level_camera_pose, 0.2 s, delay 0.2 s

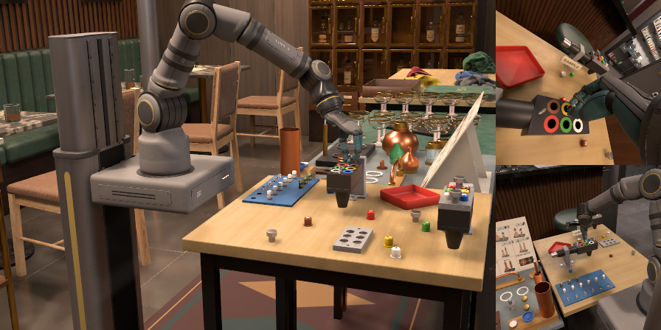R 232 363 1426, 0 100 0, 60 1 -80, 5, tips 13 31 105, 20 49 105, 6 49 106. Base. Camera 488, -1 25 97, 100 3 0
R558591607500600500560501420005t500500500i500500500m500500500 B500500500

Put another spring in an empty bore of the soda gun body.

R559592606500600500561500421000t499506498i499498499m500497498
